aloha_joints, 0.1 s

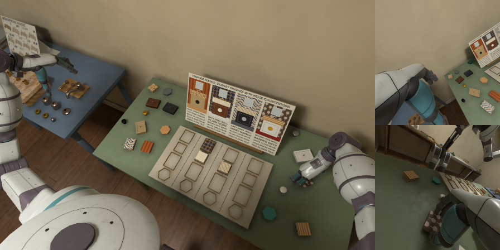R joints 87 47 -91 65 115 -91 -126, 676 -379 25, 1 0 -100, -76 65 0, 50, tips 22 23 153, 34 94 154, 9 94 154. L joints 12 68 55 109 78 -106 1, 439 673 484, 0 0 -100, -100 0 0, 119, tips 21 14 152, 34 -129 154, 9 -130 154. Torso joints 521. Base. Camera 160 -197 1143, 41 35 -84, 49 -86 -13
[0.218, 1.185, 0.959, 1.909, 1.355, -1.846, 0.014, 1.00, 0.021, 0.014, 0.152, 0.034, -0.129, 0.154, 0.009, -0.130, 0.154, 1.526, 0.826, -1.580, 1.138, 2.009, -1.596, -2.191, 0.42, 0.022, 0.023, 0.153, 0.034, 0.094, 0.154, 0.009, 0.094, 0.154, 0.521, 0.000, 0.000, 0.000]

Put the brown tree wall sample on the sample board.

[0.218, 1.184, 0.961, 1.910, 1.354, -1.847, 0.013, 1.00, 0.021, 0.014, 0.152, 0.033, -0.130, 0.154, 0.009, -0.130, 0.154, 1.555, 0.837, -1.603, 1.164, 2.028, -1.595, -2.175, 0.30, 0.025, 0.057, 0.144, 0.033, 0.076, 0.150, 0.008, 0.076, 0.149, 0.521, 0.000, 0.000, 0.000]
